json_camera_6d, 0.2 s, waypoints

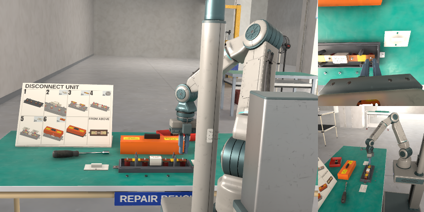R 94 171 1371, -4 98 18, 99 1 17, 9. Base. Camera 1339, 4 -98 -18
{"arm": {"position": [0.094, 0.171, 1.371], "rotation": [-0.163, -0.183, 0.970, 0.986, 0.015, 0.168], "gripper": 0.009}, "base": [0.000, 0.000, 0.000]}

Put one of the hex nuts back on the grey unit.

{"arm": {"position": [0.094, 0.175, 1.372], "rotation": [-0.162, -0.183, 0.970, 0.986, 0.014, 0.168], "gripper": 0.000}, "base": [0.000, 0.000, 0.000]}
